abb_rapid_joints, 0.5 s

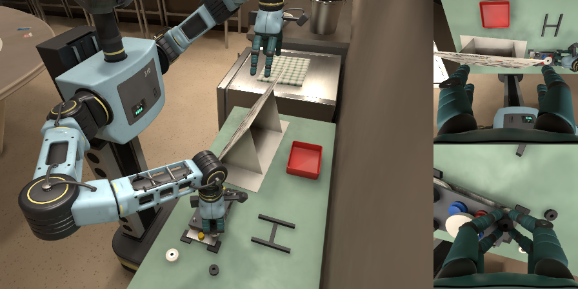R joints 96 58 -105 111 89 -80 118, 448 -238 61, 0 0 -100, 41 -91 0, 8, tips 19 -12 131, 19 12 131, -19 12 131, -19 -13 131. L joints 126 14 -91 57 -63 115 -41, 491 88 402, 0 0 -100, 0 -100 0, 112, tips 19 66 131, 19 -66 131, -19 -66 131, -19 66 131. Torso joints 655. Base. Camera 637 -611 729, -30 68 -67, 93 37 -5
T_ROB_R: MoveAbsJ [96.2,58.3,-104.5,110.6,89.5,-80.3,117.6], vmax, fine, tool0;
T_ROB_R: g_MoveTo 8.3;
T_ROB_R: Set_thumb [18.9,-12.3,131.3];
T_ROB_R: Set_index [18.6,12.3,130.8];
T_ROB_R: Set_middle [-18.6,12.3,130.9];
T_ROB_R: Set_ring [-18.6,-12.5,131.1];
T_ROB_L: MoveAbsJ [126.3,14.0,-91.1,56.9,-63.1,114.8,-41.4], vmax, fine, tool0;
T_ROB_L: g_MoveTo 111.7;
T_ROB_L: Set_thumb [18.6,66.1,131.0];
T_ROB_L: Set_index [18.6,-66.1,131.0];
T_ROB_L: Set_middle [-18.6,-66.1,131.0];
T_ROB_L: Set_ring [-18.6,66.1,131.0];
Set_torso [655.1];
Set_base [0.0,0.0,0.0];

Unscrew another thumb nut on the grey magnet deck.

T_ROB_R: MoveAbsJ [96.4,58.5,-104.6,110.8,89.6,-80.2,99.3], vmax, fine, tool0;
T_ROB_R: g_MoveTo 0.0;
T_ROB_R: Set_thumb [18.9,-4.0,131.4];
T_ROB_R: Set_index [18.6,6.1,130.8];
T_ROB_R: Set_middle [-18.6,4.5,130.9];
T_ROB_R: Set_ring [-18.6,-4.7,131.1];
T_ROB_L: MoveAbsJ [126.2,14.0,-91.1,57.0,-63.1,114.8,-41.3], vmax, fine, tool0;
Set_base [-0.1,0.0,0.0];
